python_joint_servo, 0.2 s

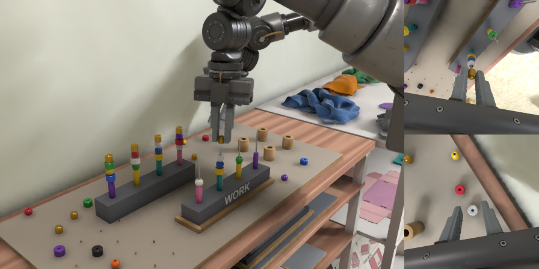R joints 90 8 -110 59 -48 16 -100, 676 -27 55, 14 40 -91, 94 -35 0, 33. L joints 124 32 -124 126 -70 18 112, 423 270 176, -6 13 -99, -91 -41 0, 14. Torso joints 699. Base. Camera -70 906 521, 60 -70 -39, -76 -65 0
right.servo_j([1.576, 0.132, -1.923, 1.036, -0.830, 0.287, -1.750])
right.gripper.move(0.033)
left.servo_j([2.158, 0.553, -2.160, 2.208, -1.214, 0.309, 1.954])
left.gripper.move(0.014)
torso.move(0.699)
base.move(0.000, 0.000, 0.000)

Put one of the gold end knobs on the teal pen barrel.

right.servo_j([1.576, 0.131, -1.923, 1.036, -0.831, 0.286, -1.749])
left.servo_j([2.158, 0.553, -2.161, 2.206, -1.214, 0.309, 1.951])
left.gripper.move(0.010)
